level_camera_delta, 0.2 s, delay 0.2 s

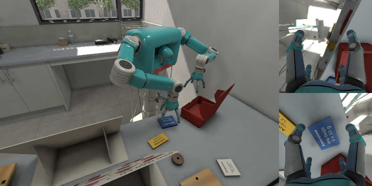R 188 560 572, 1 100 0, 79 0 61, 126, tips 0 -71 123, 70 0 123, 0 70 123, -71 0 123. L 429 515 840, 1 100 0, 100 -1 -8, 126, tips 0 73 123, 73 0 123, 0 -73 123, -73 0 123. Base. Camera 630, 0 57 82, 100 0 0

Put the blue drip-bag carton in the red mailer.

R497517499500500500500t500501500i500500500m500500500r500500500 L500500500t500499500i500500500m500501500r500500500 B500500500
